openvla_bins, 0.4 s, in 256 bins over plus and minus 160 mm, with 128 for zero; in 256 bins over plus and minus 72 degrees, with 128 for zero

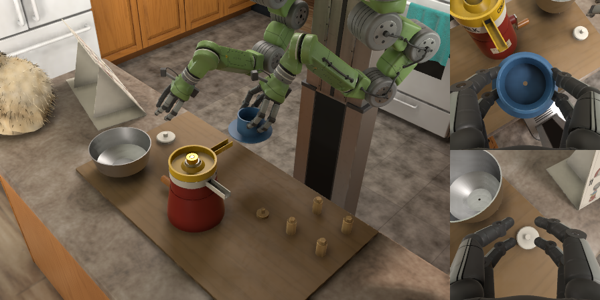R -206 -132 1639, -60 63 49, -2 -62 78, 30, tips 19 -23 147, 18 22 147, -18 23 147, -18 -23 147. L 78 -92 1437, -54 73 43, -21 -61 77, 69, tips 19 43 146, 18 -41 146, -18 -42 146, -18 43 146. Base. Camera 1057, -1 -78 -63

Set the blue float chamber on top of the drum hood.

128 144 147 128 134 132 60 128 128 128 128 128 128 128 128 128 128 128 128 98 109 75 128 118 120 109 128 128 128 128 128 128 128 128 128 128 128 128 128 128 128
